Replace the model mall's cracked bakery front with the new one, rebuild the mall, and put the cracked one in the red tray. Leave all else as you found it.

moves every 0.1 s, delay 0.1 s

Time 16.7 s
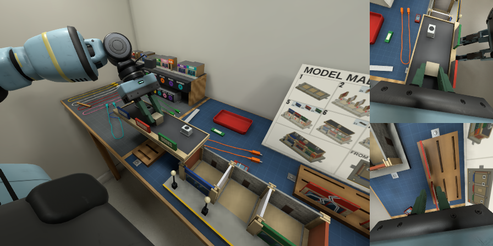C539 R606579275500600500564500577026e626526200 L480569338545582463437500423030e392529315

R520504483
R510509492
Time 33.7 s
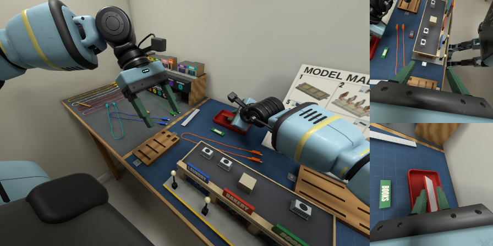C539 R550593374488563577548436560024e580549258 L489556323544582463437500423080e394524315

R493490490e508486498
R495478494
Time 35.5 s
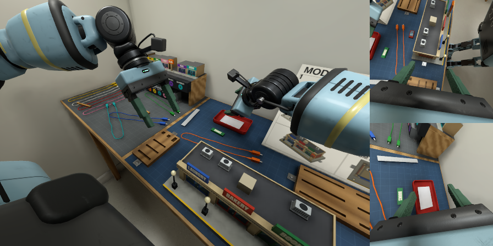C539 R546572368488562577548436560079e584535255 L489556323544582463437500423080e394524315

done
